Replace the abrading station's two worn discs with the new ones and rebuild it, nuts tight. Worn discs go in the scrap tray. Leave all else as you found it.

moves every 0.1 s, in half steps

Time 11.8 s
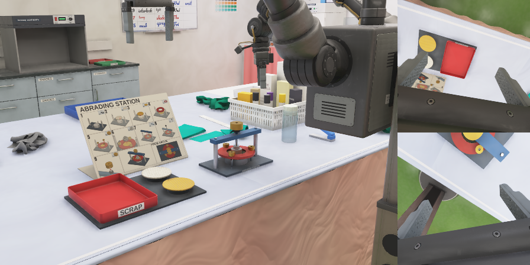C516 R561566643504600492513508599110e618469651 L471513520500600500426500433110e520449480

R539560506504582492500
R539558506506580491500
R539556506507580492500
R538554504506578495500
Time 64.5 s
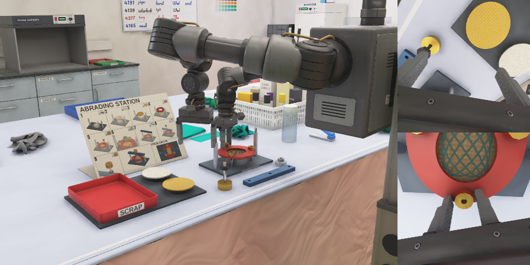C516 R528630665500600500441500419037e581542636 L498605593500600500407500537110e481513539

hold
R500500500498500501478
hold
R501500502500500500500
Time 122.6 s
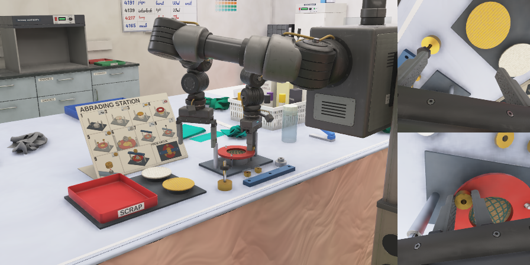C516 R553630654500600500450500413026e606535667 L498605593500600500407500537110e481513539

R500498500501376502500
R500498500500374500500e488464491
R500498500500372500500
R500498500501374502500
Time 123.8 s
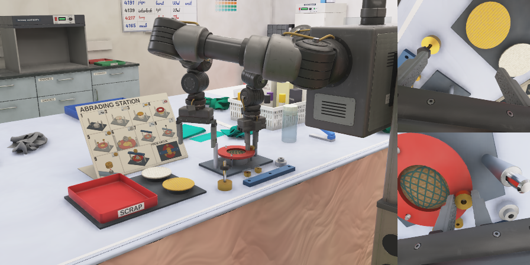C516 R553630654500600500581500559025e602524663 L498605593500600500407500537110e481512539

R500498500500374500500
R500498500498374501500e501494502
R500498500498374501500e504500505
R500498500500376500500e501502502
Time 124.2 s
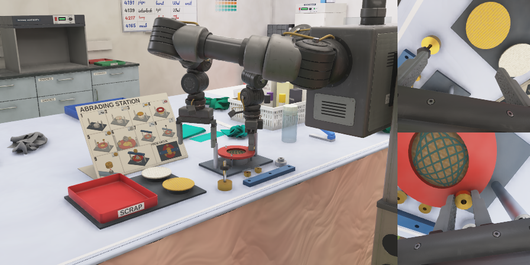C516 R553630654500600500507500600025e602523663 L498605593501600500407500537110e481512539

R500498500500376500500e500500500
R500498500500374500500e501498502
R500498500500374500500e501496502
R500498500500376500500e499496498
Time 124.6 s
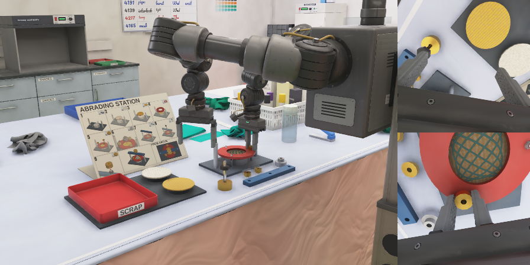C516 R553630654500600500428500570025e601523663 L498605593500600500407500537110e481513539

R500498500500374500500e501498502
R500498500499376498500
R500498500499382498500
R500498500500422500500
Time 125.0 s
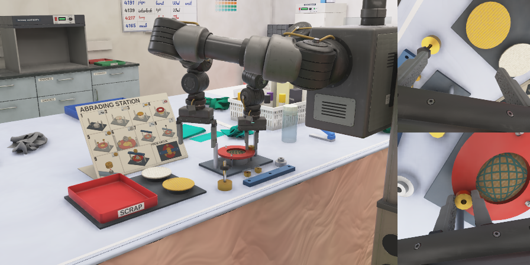C516 R553630654500600500400500495025e600521662 L498605593500600500407500537110e481513539

R500498500500468500512
hold
R500498500500500500500
hold
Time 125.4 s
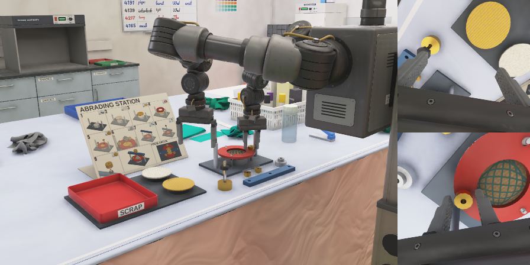C516 R553630654500600500401500489037e600520661 L498605593500600500407500537110e481513539

R500500500500508500500
R500500500500548500500
R500500500500594500500
R503502500500620500500
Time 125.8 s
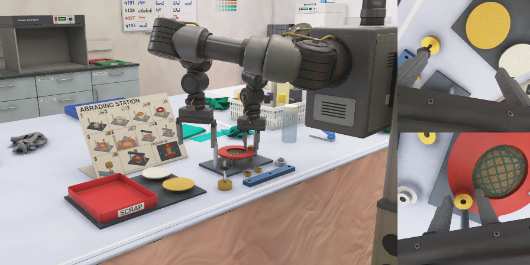C516 R552630654500600500405500531037e601522663 L498606593501600500407500537110e481513539

R501500502500624500500
R502500499500626500500
R499500498500626500500
R500500500500626500500
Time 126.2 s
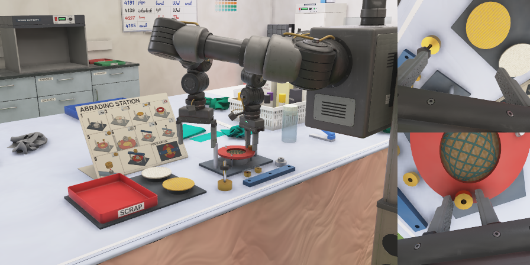C516 R553630654500600500452500588037e604529665 L498605593500600500407500537110e481513539

R500500500500626500500
R500500500500626500500
R500500500500626500500
R502500499500626500500e501514502
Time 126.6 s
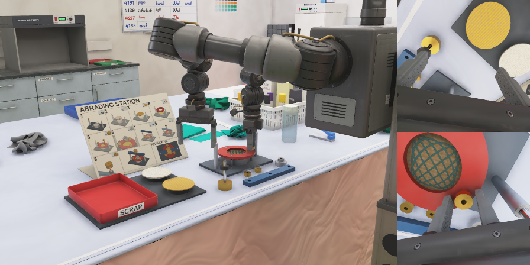C516 R553630655500600500536500593037e606535667 L498605593500600500407500537110e481513539

R502500499500626500500e501506502
R500500500500626500500e497496500
R500500500500624500500
R500498500500624500500e497506500
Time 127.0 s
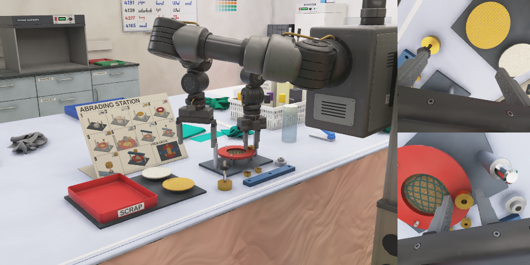C516 R553630654500600500598500521037e607536667 L498605593500600500407500537110e481512539

R502502499500626500500
R500500500500626500500e500502500
R500500500500626500500e500498500
R500498500500626500500e497490500
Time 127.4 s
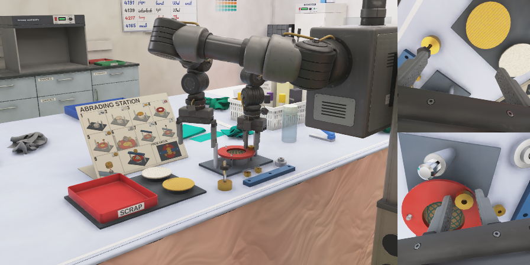C516 R553630655499600500586501448037e607537667 L498606593500600500407500537110e481513539

R502500499500626500500e500500500
R500498500500626500500e496502498
R500500500500624500500e499498498
R500500500500624500500e496500498
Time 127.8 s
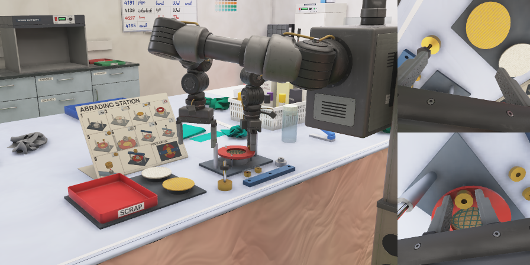C516 R553630655500600501504501400037e607537667 L498606593500600500407500537110e481513539

R500500500500618500500e496498498
R500498500500578500500
R500500500
hold
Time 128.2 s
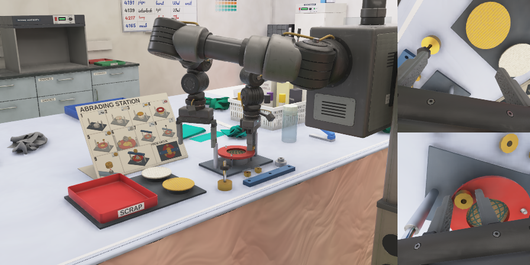C516 R553630654500600501460501408037e607537667 L498606593500600500407500537110e481513539

R500500500498500501500
hold
R502500499500500500500
hold
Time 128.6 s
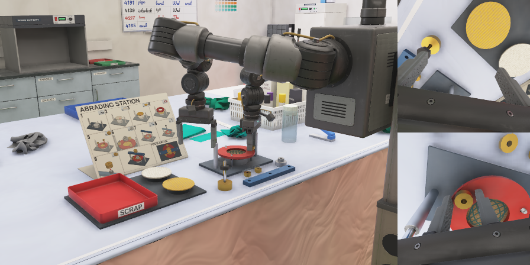C516 R553630654500600500460500408037e607537667 L498606593500600500407500537110e481513539

hold
R500500500500500500477
hold
hold
hold
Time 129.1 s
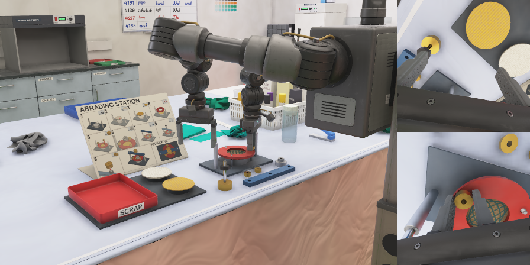C516 R553630654500600500460500408029e607537667 L498606593500600500407500537110e481513539

hold
hold
R500498500500474500500
R500498500500428500500e493476498
R500498500500390500500
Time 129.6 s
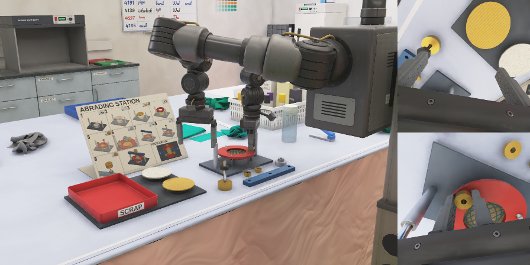C516 R553630654500600500480500402027e606536667 L498605593500600500407500537110e481513539

R500498500500376500500
R500498500500374500500
R500498500500374500500e490468493
R500498500500376500500
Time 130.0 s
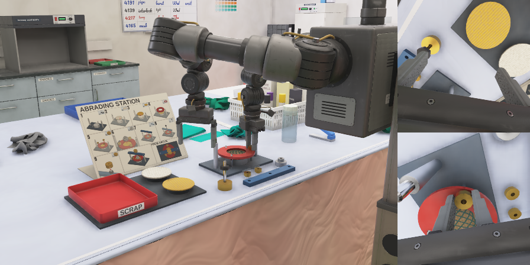C516 R553630654500600500552500415027e605530666 L498606593500600500407500537110e481513539

R500498500500374500500
R500498500500374500500e486462488
R500498500500374500500e489474488
R500498500500374500500e494484495
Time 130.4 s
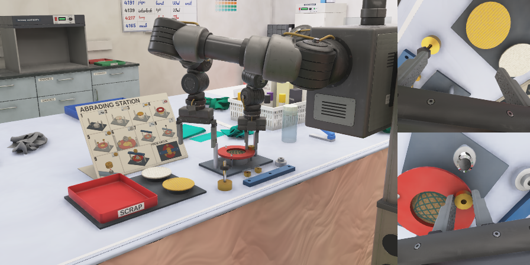C516 R553630654500600500600500496027e602524664 L498606593500600500407500537110e481513539

R500498500500374500500e499498498
R500498500500376500500e499502498
R500498500500376500500e499500498
R500498500500374500500e499498498
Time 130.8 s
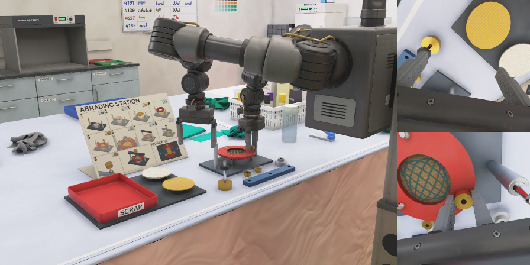C516 R553630654500600500575500566027e602523663 L498606593500600500407500537110e481513539

R500498500500374500500e499500498
R500498500500374500500e499502498
R500498500500374500500e500498500
R500498500500376500500e500496503
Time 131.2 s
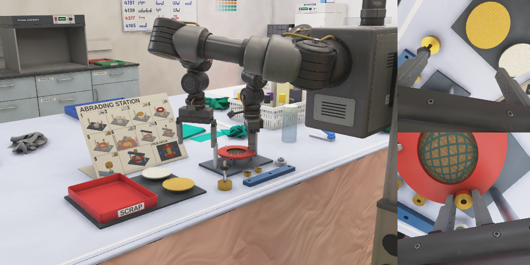C516 R553630654500600500486500599027e602523663 L498605593500600500407500537110e481513539

R500498500500376500500e499500498
R500498500500374500500e499498498
R500498500500374500500e499498498
R500498500500374500500e501498502
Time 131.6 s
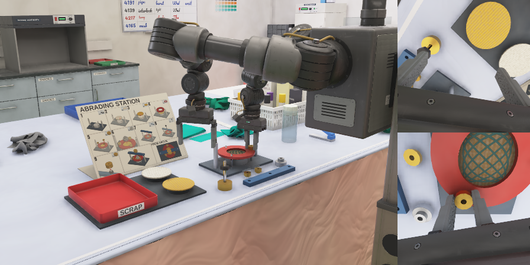C516 R553630654500600500422500562027e601523663 L498606593500600500407500537110e481513539

R500498500500376500500
R500498500500402500500
R500498500500446500500
R500498500500484500510
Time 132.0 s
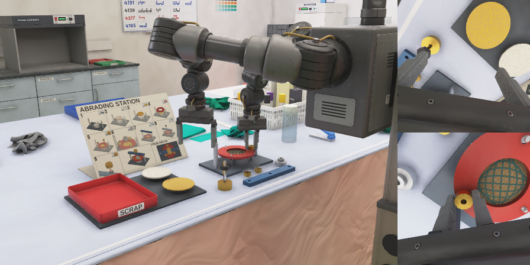C516 R553630654500600500400500492027e600521662 L498605593500600500407500537110e481513539

hold
hold
hold
hold
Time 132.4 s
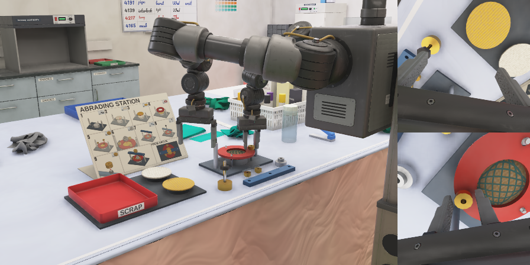C516 R553629654500600500401500489037e600521662 L498605593500600500407500537110e481513539

hold
R500502500500526500500
R500500500500572500500
R500500500500610500500
R500500500500624500500
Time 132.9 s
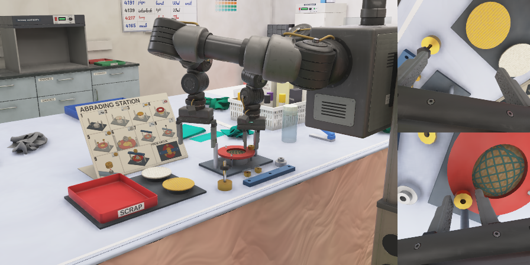C516 R552629654500600500405500531037e602524663 L498605593500600500407500537110e481513539

R502502499500624500500
R500500500500624500500
R500500500500624500500
R502500499500624500500
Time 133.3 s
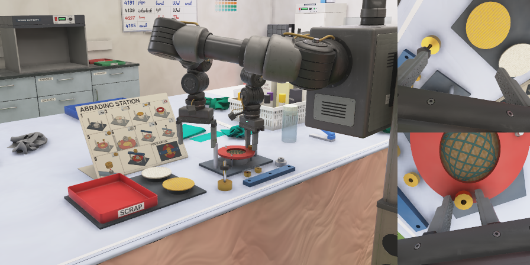C516 R553630654500600500453500588037e605531666 L498605593500600500407500537110e481513539

R500500500500624500500
R500500500500626500500
R501500502500624500500e505514504
R502500499502624499500e499498498
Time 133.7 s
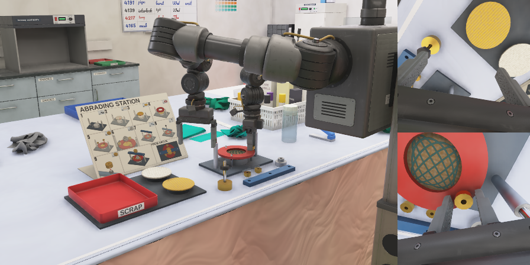C516 R553630654500600499547501588037e607536667 L498606593500600500407500537110e481513539

R500498500502626499500e499498498
R500500497500626500500e500498500
R500500500500624500500
R500500500500626500500e500500500
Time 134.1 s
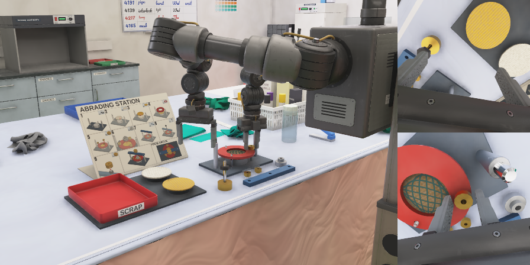C516 R553629654500600500598500521037e607536667 L498605592500600500407500537110e481513539

R500500500500624500500
R500498500500624500500e497504500
R502500499500626500500e497504500
R500500500500626500500e500496500
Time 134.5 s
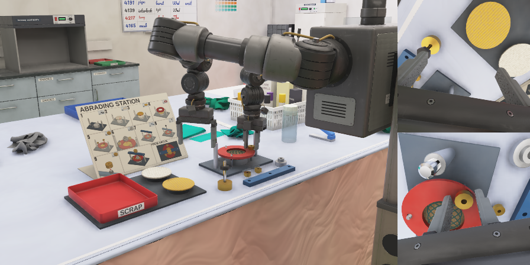C516 R553630654500600500579500439037e607537667 L498605593500600500407500537110e481512539

R500500500500626500500e500502500
R500498500500624500500e500500500
R500500500500626500500e503502500
R500500500500626500500e496498498
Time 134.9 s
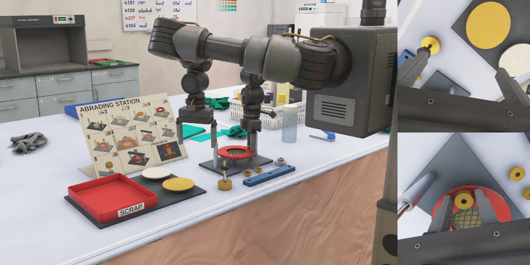C516 R553630654500600500515500401037e607537667 L498606593500600500407500537110e481513539

R500500500500600500500
R500498500500554500500
hold
hold
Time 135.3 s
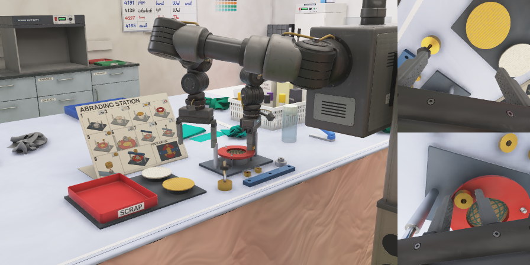C516 R553629654500600500460500409037e607538667 L498606593500600500407500537110e481513539

hold
R502500499500500500478
hold
hold
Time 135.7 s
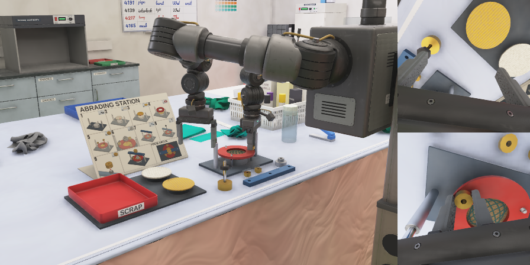C516 R553629654500600500459500409027e607538667 L498606593500600500407500537110e481513539

R500500500
R500500500500474500500e493480498
R500500500500426500500e489462496
R500500500500390500500
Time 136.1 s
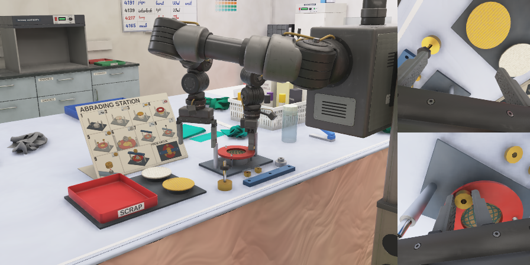C516 R553629654500600500490500400027e606534667 L498605592500600500407500537110e481513539

R500500500499376498500
R500500500499374498500
R500500500500374500500
R500500500500376500500
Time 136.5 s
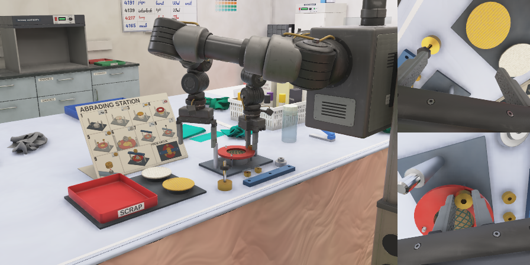C516 R553629654500600500570500428027e604529665 L498605593500600500407500537110e481513539

R500500500500376500500e487466490
R500500500500374500500
R500500500500376500500e491480492
R500500500500376500500e498496497
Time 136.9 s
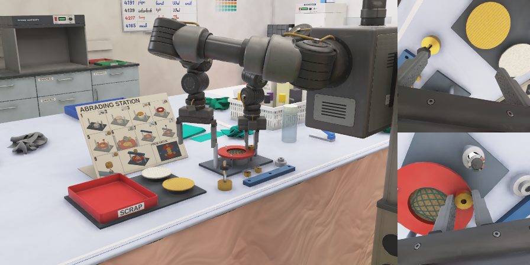C516 R553629654500600500600500507027e602523663 L498605592500600500407500537110e481513539

R500500500500374500500e499500498
R500500500500374500500e500502500
R500500500500374500500e499500498
R500500500500374500500e500500500
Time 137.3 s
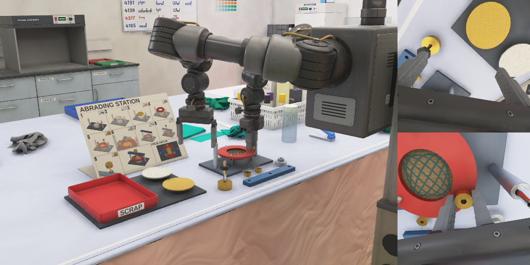C516 R553629654500600500567500574027e602523663 L498605593500600500407500537110e481513539

R500500500500374500500e501500502
R500500500500374500500e500500500
R500500500500374500500e499500498
R500500500500376500500e499500498
